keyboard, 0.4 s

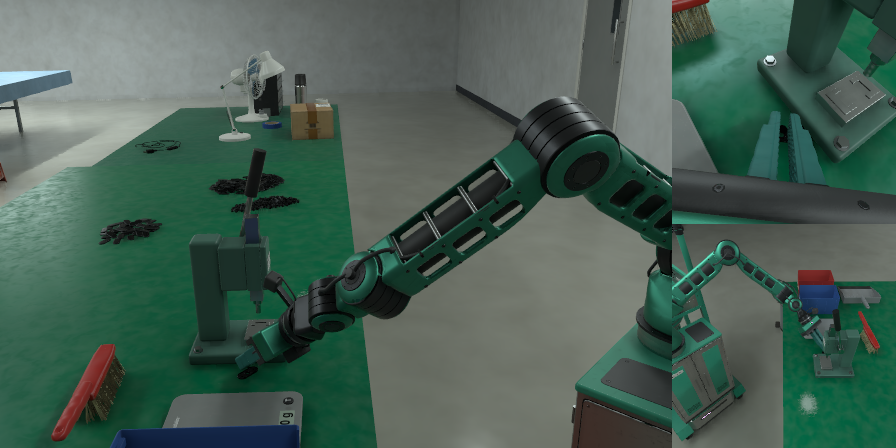R -177 598 974, -59 64 49, 64 0 77, 11. Camera 629, -1 33 94, 100 2 0

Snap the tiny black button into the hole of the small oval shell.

> f6 x1
